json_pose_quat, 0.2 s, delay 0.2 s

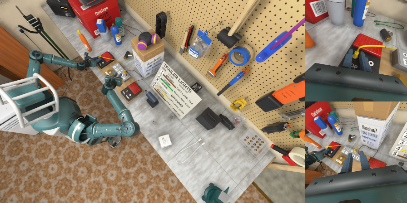R 485 -167 293, 78 27 -57, 31 -95 -3, 22. L 617 205 69, 86 -5 -51, -8 -100 -3, 22. Base. Camera 141 -654 1274, 28 16 -95, 50 -87 0
{"right": {"position": [0.485, -0.167, 0.293], "rotation": [0.083, -0.876, -0.132, -0.455], "gripper": 0.022}, "left": {"position": [0.617, 0.205, 0.069], "rotation": [0.007, 0.867, -0.041, 0.497], "gripper": 0.022}, "base": [0.000, 0.000, 0.000]}

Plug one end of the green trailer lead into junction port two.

{"left": {"position": [0.569, 0.211, 0.111], "rotation": [0.017, 0.868, -0.050, 0.493]}}
